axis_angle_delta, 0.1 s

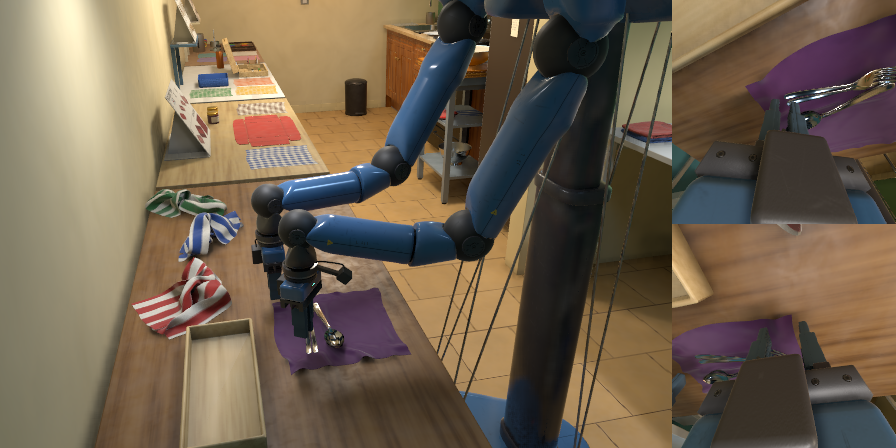R 566 -72 850, 0 0 -100, -1 -100 0, 42. L 528 122 867, 0 0 -100, -54 -84 0, 15. Base. Camera 647 1065 1540, -18 -89 -42, -98 21 -2

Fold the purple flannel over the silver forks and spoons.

right position: 0.0 0.3 -0.1; rotation: 0.22 -0.26 0.94 0.1
left position: 0.7 0.7 -0.3; rotation: 0.00 0.00 1.00 9.0
base: 0.0 0.0 0.0
